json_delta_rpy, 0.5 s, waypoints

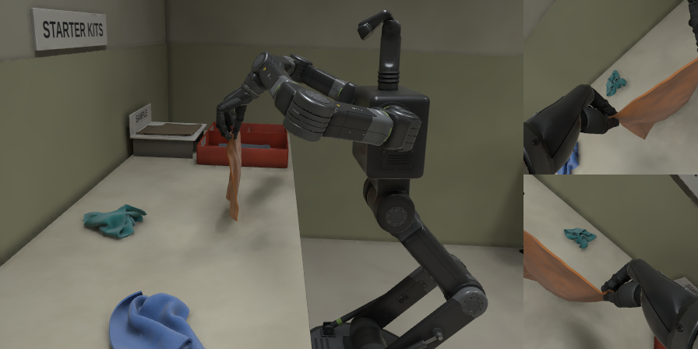R 483 -112 297, -1 5 -100, 100 7 0, 0, tips 14 39 126, 26 50 126, 4 55 127, -13 47 122, -28 49 109. L 481 113 307, -1 -1 -100, -99 11 1, 0, tips 15 -38 126, 22 -50 126, 4 -52 127, -12 -47 122, -28 -49 109. Base. Camera 375 1477 602, 1 -96 -29, -100 -2 4

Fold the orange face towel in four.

{"right": {"position": {"x": -3.7, "y": -2.0, "z": 6.0}, "rotation": {"roll": -2.8, "pitch": -0.3, "yaw": -0.5}, "thumb": {"thumb_x": 3.6, "thumb_y": 27.8, "thumb_z": -10.9}, "index": {"index_x": -5.8, "index_y": -13.0, "index_z": -5.2}, "middle": {"middle_x": 0.5, "middle_y": -9.6, "middle_z": -4.3}, "ring": {"ring_x": 0.0, "ring_y": 0.8, "ring_z": -0.1}, "little": {"little_x": 0.1, "little_y": 0.0, "little_z": 0.0}}, "left": {"position": {"x": -0.7, "y": -2.7, "z": -4.6}, "rotation": {"roll": 0.3, "pitch": -0.2, "yaw": 2.1}, "thumb": {"thumb_x": 2.0, "thumb_y": -27.5, "thumb_z": -10.8}, "index": {"index_x": -2.4, "index_y": 14.7, "index_z": -5.9}, "middle": {"middle_x": 0.5, "middle_y": 8.7, "middle_z": -4.2}, "ring": {"ring_x": 0.0, "ring_y": 0.1, "ring_z": 0.0}, "little": {"little_x": -0.1, "little_y": 0.1, "little_z": 0.0}}, "base": {"forward": -0.1, "left": -0.4, "turn_left": 0.0}}
